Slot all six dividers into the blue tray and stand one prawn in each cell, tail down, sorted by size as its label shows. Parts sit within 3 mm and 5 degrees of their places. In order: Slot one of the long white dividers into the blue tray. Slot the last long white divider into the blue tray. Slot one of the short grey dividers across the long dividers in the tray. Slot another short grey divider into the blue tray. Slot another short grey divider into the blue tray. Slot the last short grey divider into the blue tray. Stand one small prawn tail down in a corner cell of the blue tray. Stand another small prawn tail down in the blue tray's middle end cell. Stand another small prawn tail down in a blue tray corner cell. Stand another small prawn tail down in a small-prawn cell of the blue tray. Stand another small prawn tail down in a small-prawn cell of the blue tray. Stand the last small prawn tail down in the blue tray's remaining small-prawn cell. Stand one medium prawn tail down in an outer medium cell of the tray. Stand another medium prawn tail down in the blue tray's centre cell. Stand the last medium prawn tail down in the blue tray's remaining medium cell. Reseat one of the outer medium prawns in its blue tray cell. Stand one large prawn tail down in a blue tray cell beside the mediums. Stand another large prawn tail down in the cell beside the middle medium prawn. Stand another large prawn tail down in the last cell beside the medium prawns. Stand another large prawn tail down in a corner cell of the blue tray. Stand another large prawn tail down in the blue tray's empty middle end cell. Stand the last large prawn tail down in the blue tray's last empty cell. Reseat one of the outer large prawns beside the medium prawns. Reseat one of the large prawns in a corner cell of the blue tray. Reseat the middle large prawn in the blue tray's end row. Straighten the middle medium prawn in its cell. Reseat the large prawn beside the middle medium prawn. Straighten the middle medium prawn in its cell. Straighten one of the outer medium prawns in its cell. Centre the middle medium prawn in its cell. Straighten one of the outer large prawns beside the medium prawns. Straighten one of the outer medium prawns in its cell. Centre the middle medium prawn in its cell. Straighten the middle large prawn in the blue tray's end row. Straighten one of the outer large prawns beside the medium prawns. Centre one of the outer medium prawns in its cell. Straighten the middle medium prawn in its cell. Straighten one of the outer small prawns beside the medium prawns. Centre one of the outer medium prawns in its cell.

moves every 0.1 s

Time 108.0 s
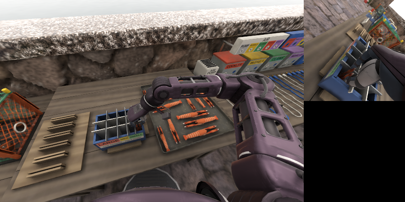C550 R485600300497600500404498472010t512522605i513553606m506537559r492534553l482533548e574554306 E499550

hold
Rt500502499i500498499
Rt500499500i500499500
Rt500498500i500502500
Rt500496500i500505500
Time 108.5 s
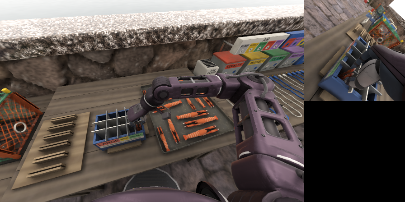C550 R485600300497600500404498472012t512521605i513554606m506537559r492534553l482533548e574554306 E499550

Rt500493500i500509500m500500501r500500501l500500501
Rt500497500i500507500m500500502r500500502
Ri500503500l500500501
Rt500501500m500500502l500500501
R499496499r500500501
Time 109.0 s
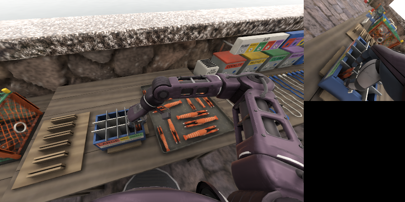C550 R485600300497600500404498472020t512517605i513562606m506537562r492534555l482533549e574554306 E499550

R499490499
R499481501l501500501
R498472503
R497471504
R497476505
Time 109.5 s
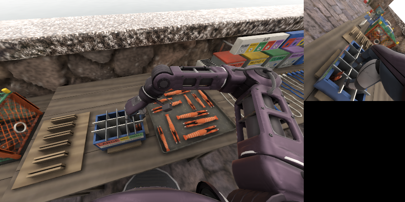C550 R485589301497600500404498472019t512517605i513562606m506537562r492534555l482533550e573549306 E499550

R498485504
hold
R499498500
hold
hold
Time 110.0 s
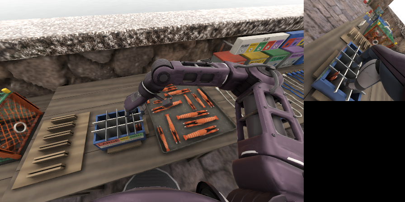C550 R485586302497600500404498472019t512517605i513562606m506537562r492534555l482533550e573547306 E499550

hold
hold
R506501503501500500500t500502500i500498500
R515503507502500501500
R530506514504500501500
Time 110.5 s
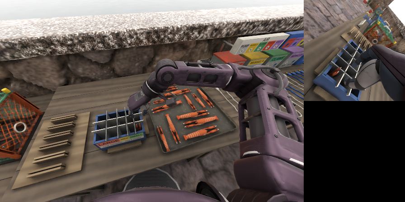C550 R489587304497600502404497472017t512519605i513560606m506537562r492534555l482533550e576548304 E499550

R543509520506500501500e539507477
R552514525508500502500e545509470
R554517527509500502500
R555521527508500502500
R554522527508499501500
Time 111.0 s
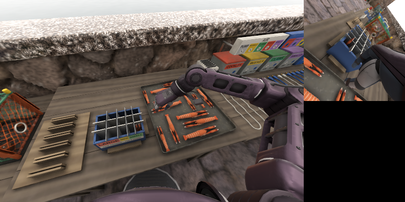C550 R514596317493599515404497472017t512519605i513560606m506537562r492534555l482533550e595555290 E499550

R554524527508499501500
R554524527509500501500
R554524526509500501500
R554523526508500501500e514505478
R553523526508499501500
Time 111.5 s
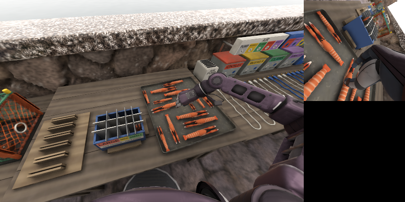C550 R542608331490595528404498471017t512519605i513560606m506537562r492534555l482533550e606560276 E499550

R553523527508500502500
R550523525508500501500
R545520522508500501500
R535515517506499500500
R524510512504500500500
